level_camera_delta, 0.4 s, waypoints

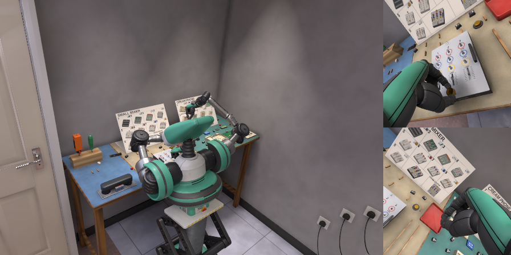R 49 773 1667, -2 100 1, -76 -2 65, 0, tips 15 41 123, 17 53 126, 7 44 68, -10 41 61, -21 41 55. L -11 1001 1464, 0 100 0, 81 0 -58, 5, tips 15 -33 125, 15 -61 126, 7 -44 65, -10 -42 58, -22 -41 52. Base. Camera 1065, 4 45 89, 100 -8 0

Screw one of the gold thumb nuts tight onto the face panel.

R500500500500500500501t500504499i500497499m500500500r500500500l500500500 L497507499500500500495t501492498i501508498m500500500r500500500l500500500 B500500500
